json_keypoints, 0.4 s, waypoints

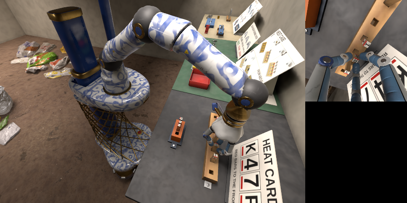R 630 -112 78, 1 0 -100, 99 15 1, 20, tips 0 -18 146, 15 9 147, -16 9 147. Base. Camera 548 -446 558, -35 61 -71, 87 49 -1
{"arm": {"points": [629.0, -112.6, 197.7, 610.5, -115.4, 77.5, 649.7, -109.5, 77.8], "thumb": [0.0, -17.9, 146.3], "index": [15.1, 8.8, 146.7], "middle": [-15.6, 9.1, 146.6]}, "base": [0.0, 0.0, 0.000]}

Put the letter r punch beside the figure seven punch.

{"arm": {"points": [629.0, -112.5, 194.6, 620.4, -113.8, 74.5, 640.2, -110.9, 74.7], "thumb": [0.0, -12.4, 146.3], "index": [8.9, 5.1, 146.7], "middle": [-10.3, 5.4, 146.6]}}
